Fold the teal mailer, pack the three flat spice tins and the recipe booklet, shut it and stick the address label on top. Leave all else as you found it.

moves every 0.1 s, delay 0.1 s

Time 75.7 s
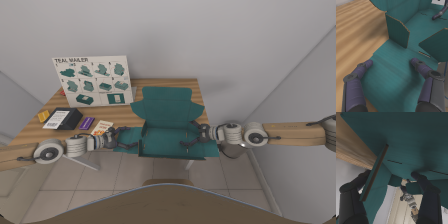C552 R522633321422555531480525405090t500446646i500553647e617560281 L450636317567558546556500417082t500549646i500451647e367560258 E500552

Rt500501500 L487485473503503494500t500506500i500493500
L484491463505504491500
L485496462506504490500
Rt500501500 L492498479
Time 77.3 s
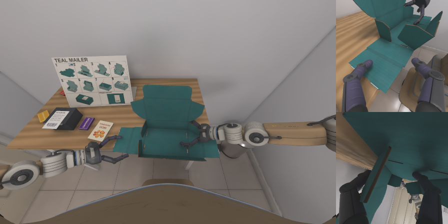C552 R522633321423555531480525405093t500446646i500555646e618561280 L443632301577545545551499414092t500554646i500446647e362555245 E500552

R504511499504501497500 L491502455507505489500
L494505453507505488500
R505511501 L497507456506504489500
L499506464505504491500
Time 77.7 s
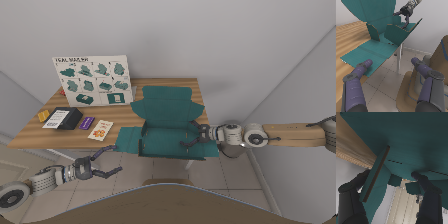C552 R522633321422555532479526406092t500445646i500554645e618561281 L440633283586529543545499411092t500554646i500446647e363560241 E500552

Ri500499502 L501503477504503494500
L501501490
Ri500500502
R504511501i500500502
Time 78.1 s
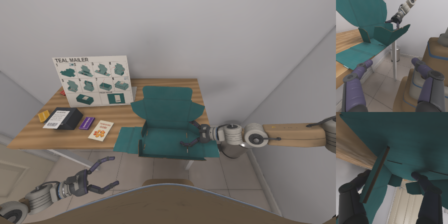C552 R522633321422554532479525406092t500445646i500553646e618561281 L440634275589521541542500409092t500554646i500446647e364563239 E500552

Rt500501501
hold
L501499501
L501499502
Ri500501502
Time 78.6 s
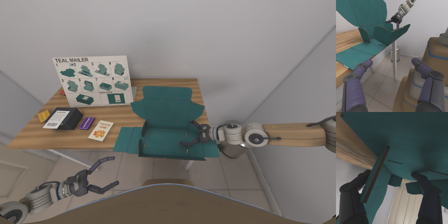C552 R522633321422555531479525405092t500445646i500554646e618561281 L440634275589521541542500409092t500554646i500446647e364563239 E500552

Rt500501500
hold
hold
L501508500
L501516499
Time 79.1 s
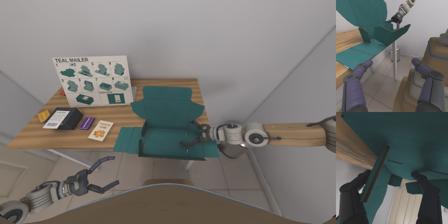C552 R522633321422555531480525405092t500445646i500554647e618561281 L440636275589521541542500409092t500554646i500446647e364564240 E500552

L501521499
Ri500502501 L501522501
L501523508
L501519517
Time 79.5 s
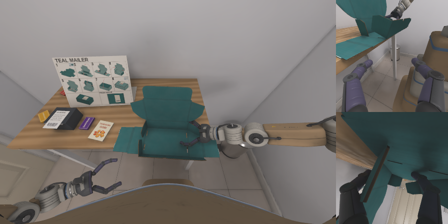C552 R522633321422555531480525405092t500445646i500554647e618561281 L440645277589520541542500409092t500554646i500446647e369573240 E500552

Ri500502500 L502510524e509511512
L502498527
Rt500501499 L502483519
Ri500502501 L501471509
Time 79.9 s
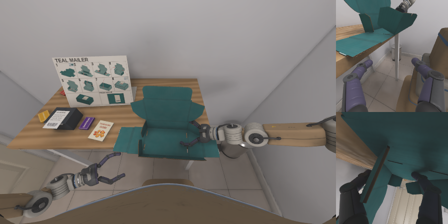C552 R522633321422555531479525405092t500445646i500554646e618561281 L440645286589521541542500409092t500554646i500446647e370574244 E500552

L502465502
L504463500501500501500
L508464503507502503500
Rt500500501 L514465507514504506500
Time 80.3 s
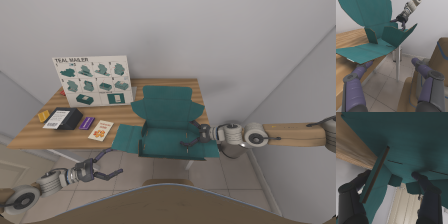C552 R522633321422555531479525405092t500446645i500554646e618561281 L442631287588521542542504409092t500554646i500446647e364561244 E500552

L521470508520506509500
L526474507525506511500
L530479505526506512500
L532484504525506511500
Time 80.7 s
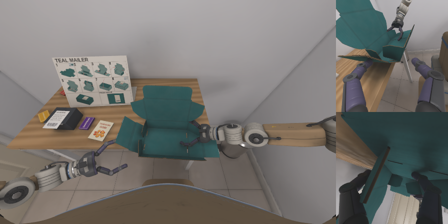C552 R522633321422555531479525405093t500445646i500554646e618561281 L452620290588521542531540414092t500554646i500446647e362557245 E500552

L535489503522504509500e507512513
L535492503519502507500
L527495508512501505500
L519496515507502503500
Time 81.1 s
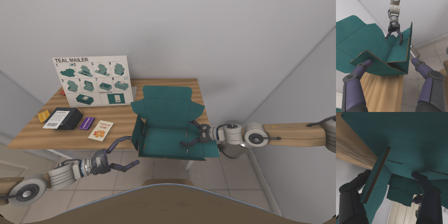C552 R522633321422555531479525405093t500445646i500554646e618561281 L465617292588519544522565427092t500554646i500446647e366563250 E500552

Ri500502502 L511497521503502502500
L508498522501503503500
L511499518498507506500
Rt500502500 L517500511495511509500
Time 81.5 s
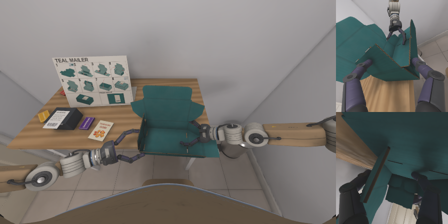C552 R522633321422555531479525405092t500445646i500554647e618561281 L470617300590522539515567427093t500555646i500446647e368564256 E500552

L519502507491510512500
Ri500503501 L519504505486506514500
L519506505482501515500i500501500
L517507505479498515500t500498500
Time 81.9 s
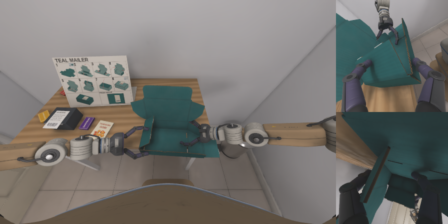C552 R522633321422555531480525405091t500446646i500554647e618561281 L477619303586544524497553415095t500556646i500445646e371561266 E500552

L514509505477496513500e519490535
Ri500503500 L510509503479496512500t500498500i500502500
Rt500500501 L502509493487505511500
L495508483496516510500t500498500
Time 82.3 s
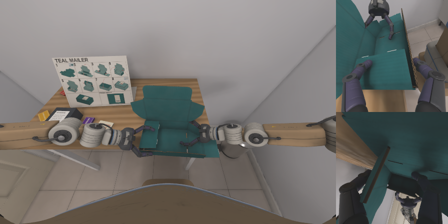C552 R522633321422554531479525405092t500446646i500555646e618561281 L480623303577563511490529405094t500555646i500444646e378557278 E500552

L492507483502521511500
L492504489504522513500t500501500i500504501
Rt500501500 L492501494505521515500i500505501
Rt500501499i500502501 L491500498506521516500i500506501
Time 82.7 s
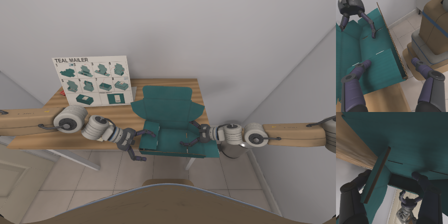C552 R522633321422554532479525405093t500445647i500555646e618561280 L476625297565576493457529414095t500555646i500443646e383551285 E500552

L492500501508522516500
L492501504511523516500i500507501
L493501507513524515500e528477522
L494501509514525513500
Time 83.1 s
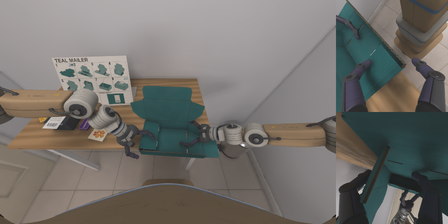C552 R522633321422554532479525405092t500446646i500554646e618561280 L472626299544589488426528439093t500555646i500445646e393542295 E500552

L494501509514524511500i500506501
Rt500499500 L495501509512520508500
L497500506508512505500i500506501
hold
